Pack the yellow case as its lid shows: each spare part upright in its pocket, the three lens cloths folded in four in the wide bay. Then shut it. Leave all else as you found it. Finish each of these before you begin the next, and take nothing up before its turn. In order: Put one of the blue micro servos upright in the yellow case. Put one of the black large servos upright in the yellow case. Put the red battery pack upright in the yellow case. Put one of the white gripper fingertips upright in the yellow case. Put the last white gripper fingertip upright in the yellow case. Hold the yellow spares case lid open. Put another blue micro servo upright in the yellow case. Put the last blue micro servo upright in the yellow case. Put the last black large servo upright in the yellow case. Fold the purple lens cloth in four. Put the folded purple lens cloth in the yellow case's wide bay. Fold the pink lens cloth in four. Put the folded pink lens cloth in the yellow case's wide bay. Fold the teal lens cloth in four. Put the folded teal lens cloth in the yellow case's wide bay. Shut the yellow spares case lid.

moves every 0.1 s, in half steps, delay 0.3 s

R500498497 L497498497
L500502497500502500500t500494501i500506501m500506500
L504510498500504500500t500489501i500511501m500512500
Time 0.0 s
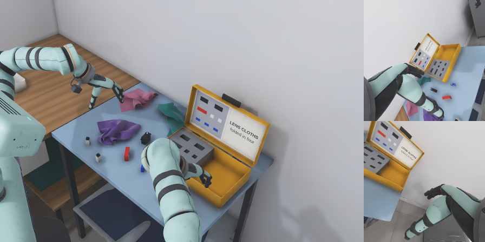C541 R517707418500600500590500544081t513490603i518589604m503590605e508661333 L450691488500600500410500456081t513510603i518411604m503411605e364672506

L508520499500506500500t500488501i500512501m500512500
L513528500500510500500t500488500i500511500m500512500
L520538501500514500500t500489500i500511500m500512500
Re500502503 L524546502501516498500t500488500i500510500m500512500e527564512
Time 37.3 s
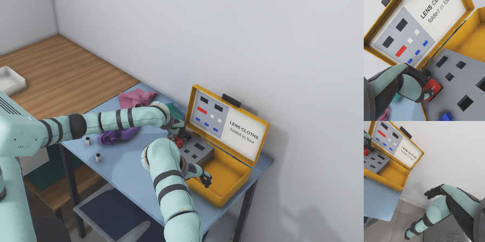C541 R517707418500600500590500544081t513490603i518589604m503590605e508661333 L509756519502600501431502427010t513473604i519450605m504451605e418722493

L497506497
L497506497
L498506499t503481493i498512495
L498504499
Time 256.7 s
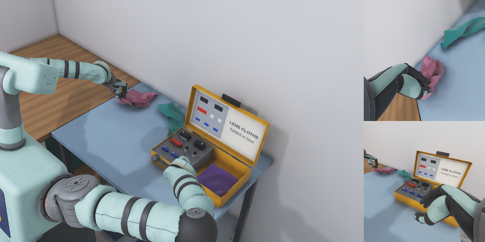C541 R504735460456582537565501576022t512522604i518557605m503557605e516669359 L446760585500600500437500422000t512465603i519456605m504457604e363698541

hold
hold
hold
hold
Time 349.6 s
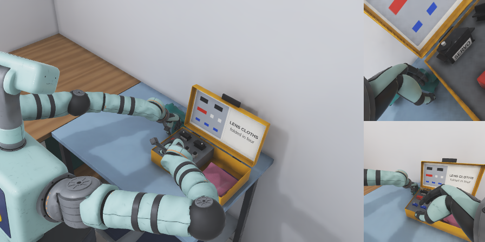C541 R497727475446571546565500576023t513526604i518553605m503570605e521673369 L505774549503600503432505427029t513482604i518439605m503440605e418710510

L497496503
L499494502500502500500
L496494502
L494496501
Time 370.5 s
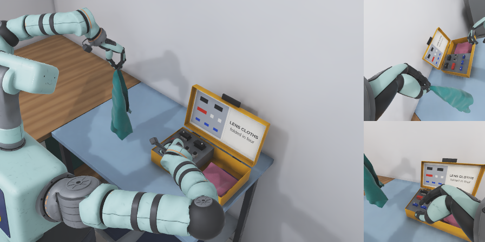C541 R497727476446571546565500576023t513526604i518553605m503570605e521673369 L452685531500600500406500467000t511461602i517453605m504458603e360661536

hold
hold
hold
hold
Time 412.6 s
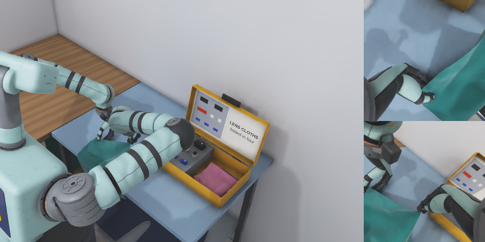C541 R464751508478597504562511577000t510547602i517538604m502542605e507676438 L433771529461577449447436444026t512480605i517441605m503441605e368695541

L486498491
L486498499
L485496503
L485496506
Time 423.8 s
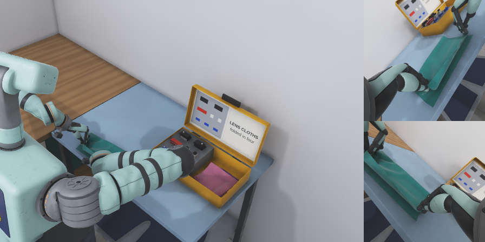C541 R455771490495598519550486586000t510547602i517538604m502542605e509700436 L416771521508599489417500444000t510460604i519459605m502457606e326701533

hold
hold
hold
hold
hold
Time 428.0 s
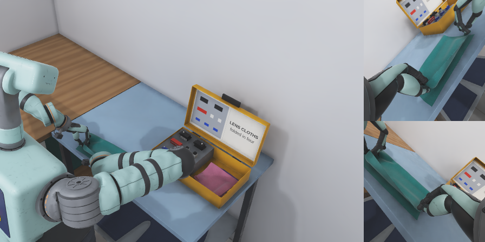C541 R455771489495598519550486586000t510547597i517539600m502551604e509701436 L416771520508599489418500443016t512473605i518444606m503444606e326702532

Rt502490501i500506500 Li500502500m500501500
Rt499505501i500495501 Lt500499500
Rt498510501i501492501 Lt500499500
Rt499507500
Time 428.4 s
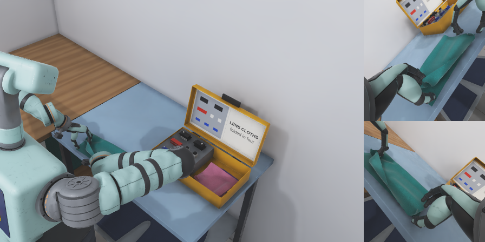C541 R455771489495598519550486586041t515509604i517567605m503559605e509701436 L415771520508599489418500443028t513481605i518440606m504441605e326702532

Rt500504500
hold
hold
R500496497 L498496496
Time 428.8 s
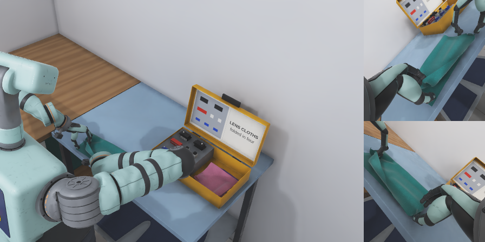C541 R455771489495598519550486586027t513519605i518559606m503559605e509701436 L416771520508599489418500443026t513480605i518441605m504441605e326702532

hold
R499494494 L497494497
R501494493 L497494497
R499494494 L497494495
R499494494 L497492495
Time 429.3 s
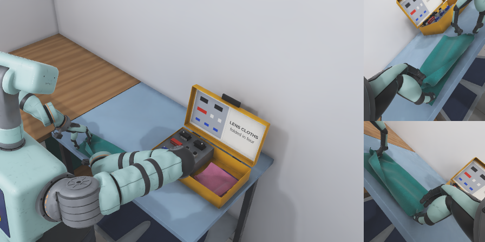C541 R455771489495598519550486586027t513520605i518559606m503559605e509700436 L415771520508599489418500443026t513480605i518441605m504441605e325701532

R499494494
R499494494 L497494497
hold
R501496496
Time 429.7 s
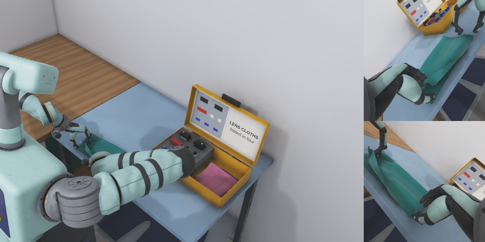C541 R455770488495598519550486586027t513520605i518559606m503559605e509700435 L414770520508599489418500443026t513480605i518441605m504441605e325701532

hold
L500496497
hold
hold
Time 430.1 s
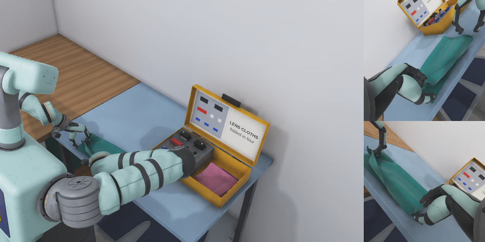C541 R455770488495598519550486586027t513520605i518559606m503559605e510700435 L414770520508599489418500443026t513480605i518441605m504441605e325700532

L498498496
hold
L497498495499498502500
L495498493497498503500
L494498492497498503500
L494498492496498505500
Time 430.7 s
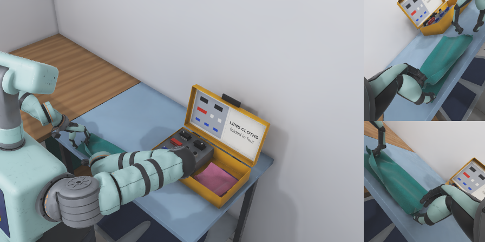C541 R455770488495598519550486586027t513520605i518559606m503559605e509700435 L414770519507599488418499443026t513480605i518441605m504441605e324700532

L494500492498498506500
L494500492499498504500
L494500492496498505500
L494500492
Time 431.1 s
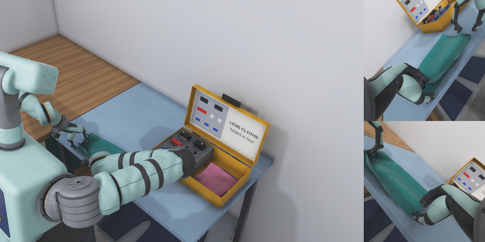C541 R455770488495598519550486586027t513520605i518559606m503559605e509700435 L412770518504599486419495442026t513480605i518441605m504441605e325700532

L494498492497500503500
L495498493497498503500
L497498495
L497498495499500502500
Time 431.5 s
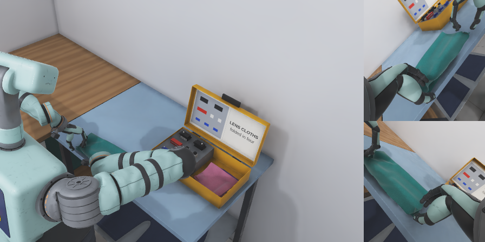C541 R455770488495598519550486586027t513520605i518559606m503559605e510700435 L410771517502599484420492441026t513480605i518441605m504441605e324699532

L498498496
hold
hold
R500494497498496499500t500495500i500505500m500505500 L501494498
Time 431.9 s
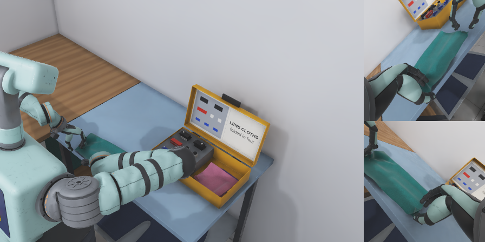C541 R455770488495598519550486586027t513520605i518559606m503559605e509700435 L410771516501598483420490441026t513480605i518441605m504441605e324699532

R498490499498492499500t500493500i500506500m500506500 L501490498500502503500
R500486500497488500500 L501486498500504503500
R500482500497486500500 L500482500499504502500
R502478501497482497500m500501500e511462493 L500478500499506502500
R502476501496476499500e505456494 L499476502500508503500
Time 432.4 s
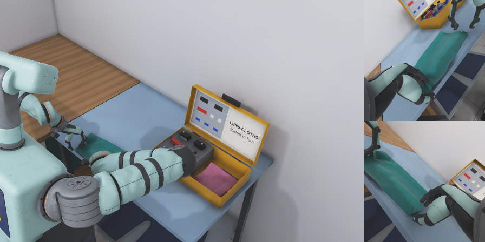C541 R455769488495598518546487588036t513515605i518564606m503564605e510697435 L410770516499598483420489442026t513480605i518441605m504441605e325698532

R499476504496472499500 L498474509500508503500
R497476510497470497500 L499474514499510502500
R494480513497470497500 L498476522501510498500
R492484516495468496500 L497478526504510498500
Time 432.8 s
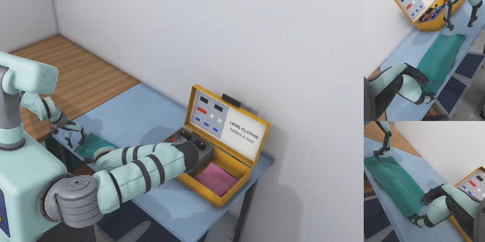C541 R455765489493599514531489594040t513513605i518565606m503565605e512689433 L410766517497598482417487446026t513480605i518441605m504441605e324693532

R492484519497468497500 L497478526504510498500
R490484518497468497500 L496480527503510497500
R490484518497468497500e485464511 L496480527503512497500
R492486516497468497500e484462513 L496478527503512497500
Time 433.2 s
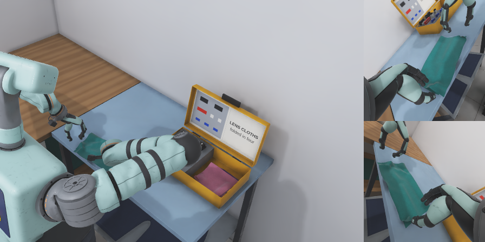C541 R454761493493599509507491599040t513513605i518565606m503565605e511682433 L409761523496599484413489452026t513480605i518441605m504441605e322688531

R492486516497468497500e479460516 L497478526504510495500
R490486518497468497500 L498480527505510497500
R490484518498470496500 L497480529504510498500
R490486518498470496500 L496480527503510497500
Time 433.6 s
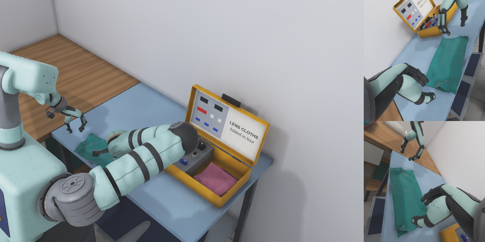C541 R452759497494600505482494598040t513513605i518565606m503565605e508673436 L408757529497599486409492460026t513480605i518441605m504441605e319683529

R489490520498468499500 L498482527503510497500
R486494520498468499500 L500486528503510497500
R485498521500468497500 L499490530503510497500
R485498524501468496500 L500490531503510497500
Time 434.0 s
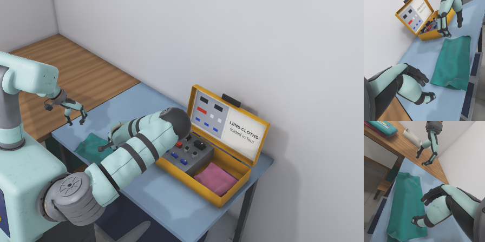C541 R450756501496600502459497591040t513513605i518565606m503565605e500664441 L408754536499599489406495467026t513480605i518441605m504441605e318680528

R484500523500468497500 L502488530503510497500
R485500521500470497500 L501488527503510497500
R488498518500472497500 L501490527503508500500
R487498515500476497500 L501490524503506500500
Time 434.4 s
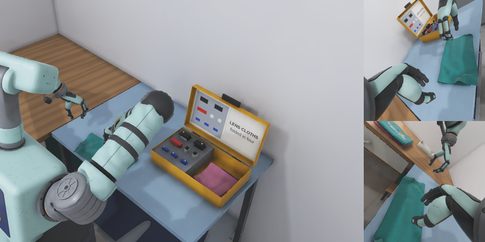C541 R446756507498600501438498578040t513513605i518565606m503565605e486658449 L408752544500600490403497475026t513480605i518441605m504441605e319680528

R489498514501480498500 L502490517501506498500
R491498511501484498500 L501494511501506498500
R495498506500488500500e490512510 L501494508501504498500
R497498503500492500500e499514507 L499494507501502498500e506498502
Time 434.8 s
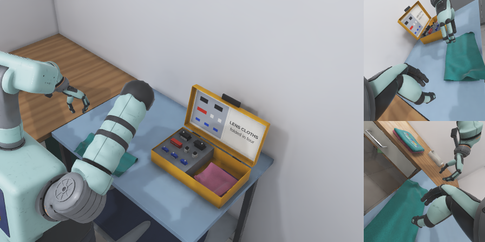C541 R443757512500600500423500564040t513513605i518565606m503565605e476657454 L408750550501600491402499480026t513480605i518441605m504441605e320681529

R497498500500496500500e501512506
hold
hold
hold
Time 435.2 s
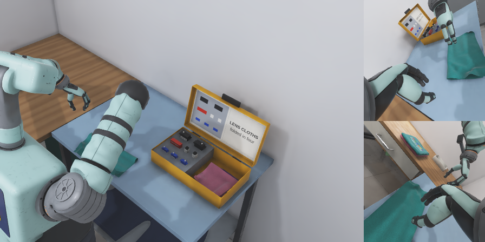C541 R442757514500600500418500557040t513513605i518565606m503565605e475659455 L408750552501600492401500483026t513480605i518441605m504441605e320680529

R498506496
R495514496
R490522497501498498500e508528509
R487530497e509534508
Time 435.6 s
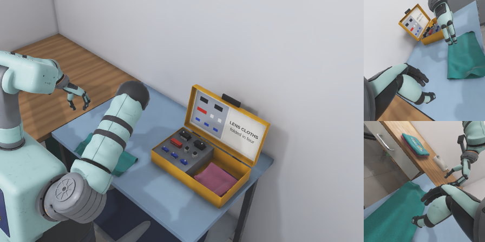C541 R442758514500600500418500557040t513513605i518565606m503565605e475660456 L408750552501600492401500483026t513480605i518441605m504441605e320680529

R488534495502498501500e505536509
R489534494
R493534496
R497534497
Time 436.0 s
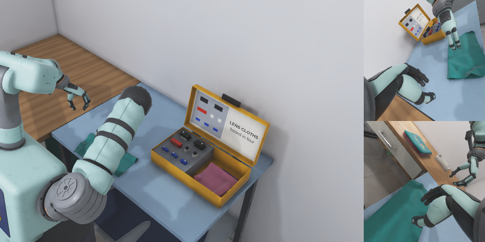C541 R440765514500600500417500556040t513513605i518565606m503565605e476666457 L408750552501600492401500483026t513480605i518441605m504441605e320680529

R500528497
R500518497
R500508497
hold
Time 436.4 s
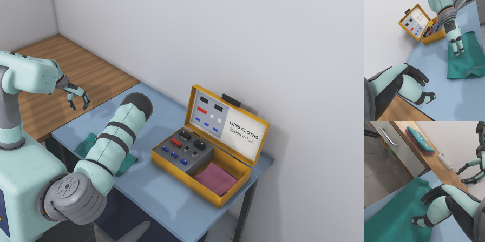C541 R439772514500600500417500555040t513513605i518565606m503565605e477673459 L408750552501600492401500483026t513480605i518441605m504441605e320680529

hold
hold
hold
R500498497
R500500497
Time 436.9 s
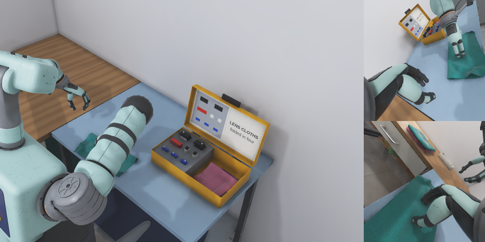C541 R438774514500600500417500555040t513513605i518565606m503565605e477674459 L408750552501600492401500483026t513480605i518441605m504441605e320680529

R500502497
R501502496
R501502496
hold
hold
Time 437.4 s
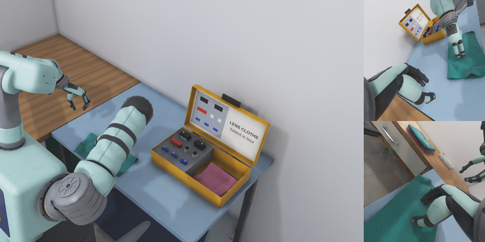C541 R438774513500600501417500555040t513513605i518565606m503565605e477675459 L408750552501600492401500483026t513480605i518441605m504441605e320680529

Rt500506500i500494500m500494500
Rt500512500i500488500m500489500
Rt500512500i500487500m500488500
Rt500503499i500497499m500499499
R500502497t501507498i499495498m500498499
R500500497t501510497i499494498m500497499 L501496498
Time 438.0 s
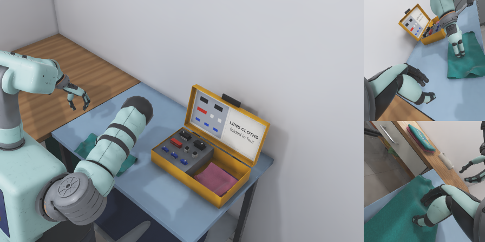C541 R438774513500600501417500555022t512521605i518556606m503556605e477675459 L408750552501600492401500483026t513480605i518441605m504441605e320680529

hold
R500500497
hold
R501500496m500499500
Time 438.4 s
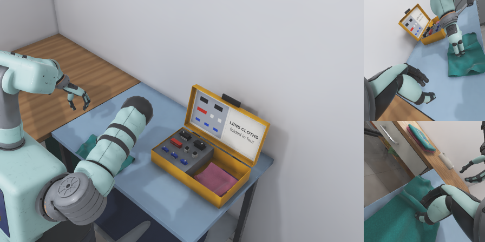C541 R438775513500600500417500555011t513529603i517550604m503553604e477675459 L408750552501600492401500483026t513480605i518441605m504441605e320680529

Ri500499500
Rt500502500
R500502497i500498500
Rm500499500
